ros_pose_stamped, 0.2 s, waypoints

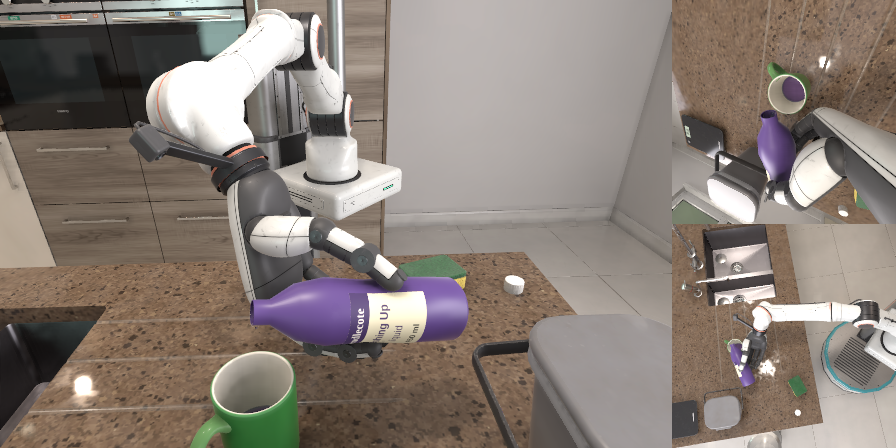R 677 -568 1056, 94 29 -18, -12 -21 -97, 53, tips 23 26 177, 29 100 178, 5 102 178, -18 93 172, -40 96 155. Camera 878 -822 1310, -63 64 -44, 72 69 -2
pose: {position: {x: 0.6770, y: -0.5682, z: 1.0563}, orientation: {x: -0.655, y: 0.402, z: -0.421, w: 0.483}}
gripper: {position: 0.0534}
thumb: {thumb_x: 0.0230, thumb_y: 0.0264, thumb_z: 0.1769}
index: {index_x: 0.0294, index_y: 0.0997, index_z: 0.1783}
middle: {middle_x: 0.0050, middle_y: 0.1025, middle_z: 0.1784}
ring: {ring_x: -0.0179, ring_y: 0.0927, ring_z: 0.1725}
little: {little_x: -0.0395, little_y: 0.0958, little_z: 0.1552}

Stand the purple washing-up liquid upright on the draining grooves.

pose: {position: {x: 0.6738, y: -0.5717, z: 1.0623}, orientation: {x: -0.699, y: 0.398, z: -0.419, w: 0.422}}
gripper: {position: 0.0389}
thumb: {thumb_x: 0.0230, thumb_y: 0.0469, thumb_z: 0.1730}
index: {index_x: 0.0289, index_y: 0.0872, index_z: 0.1755}
middle: {middle_x: 0.0055, middle_y: 0.0944, middle_z: 0.1764}
ring: {ring_x: -0.0177, ring_y: 0.0908, ring_z: 0.1720}
little: {little_x: -0.0394, little_y: 0.0965, little_z: 0.1551}
